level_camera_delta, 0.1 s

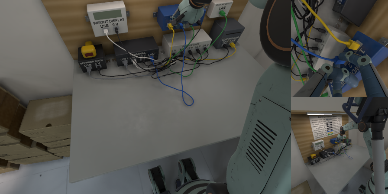R 159 338 611, -9 85 52, -19 -53 83, 20, tips 0 28 103, 12 -1 143, -14 -1 144. Base. Head -15 56. Camera 1371, 0 83 56, 100 0 0

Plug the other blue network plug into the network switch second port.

R499500503500500500485t500500500i481500491m520499491 B500500500
